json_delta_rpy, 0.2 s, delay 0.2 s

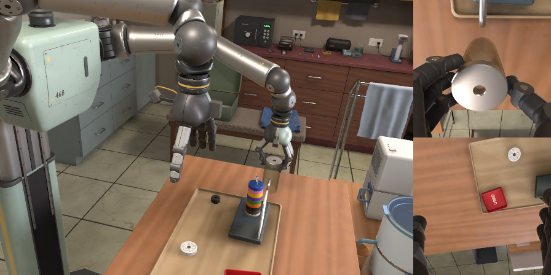R 587 -201 383, 0 0 -100, 0 100 0, 126, tips 0 -75 145, 23 74 147, 0 74 147, -23 74 147. L 697 300 133, 0 0 -100, -100 -2 0, 51, tips 0 33 145, 23 -29 146, 0 -36 147, -23 -28 146. Base. Camera 830 -825 760, -29 85 -44, 94 35 6

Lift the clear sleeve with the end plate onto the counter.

{"left": {"position": {"x": 0.0, "y": -0.1, "z": -6.8}, "grip": 0.29}}
